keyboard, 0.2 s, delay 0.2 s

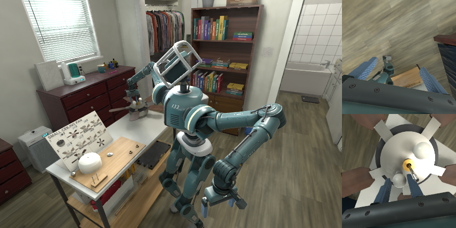R -387 741 1572, 0 100 1, 98 0 21, 40. L 160 675 427, -1 100 0, -94 -1 -34, 110. Base. Camera 906, -2 49 87, 100 4 0

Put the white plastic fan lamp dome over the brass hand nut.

R> z7
